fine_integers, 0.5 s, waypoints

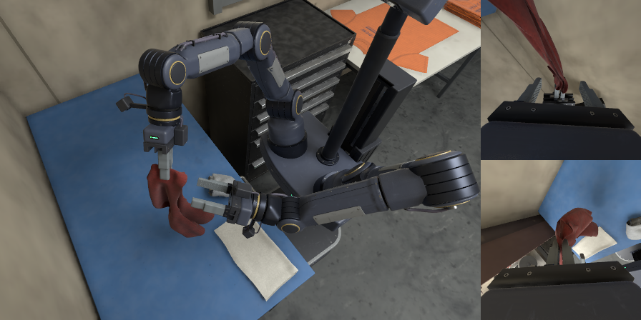R 572 -29 1285, 33 37 -87, -58 -64 -50, 5. L 525 32 1239, 72 -66 20, 50 71 49, 76. Base. Camera 625 330 1836, -32 -45 -83, -84 55 2
57155,-2877,128457,-24660,9457,-2487,539,52460,3228,123948,8097,11020,-1755,7597,0,0,0

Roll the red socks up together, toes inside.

57189,-3041,128485,-24657,9418,-2478,42,52451,3228,123946,8100,11021,-1754,7597,-1,-2,-2
